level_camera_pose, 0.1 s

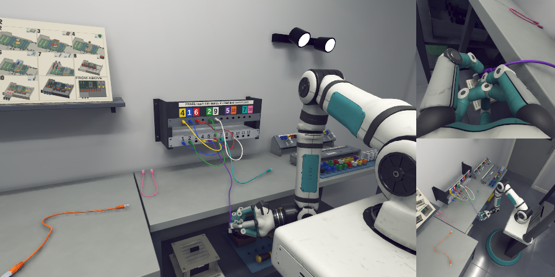R 87 497 655, -95 27 13, 25 45 86, 20, tips 0 -19 132, -14 5 115, 10 13 132, -11 15 133, 20 7 90. Base. Camera 1308, 0 27 96, 100 -2 0
R522624414405527513525545586020t500500500i500500500m500500500r500500500l500500500 B500500500

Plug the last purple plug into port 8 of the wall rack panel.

R521624415404527511523545586021i496501492m501503501l499499503
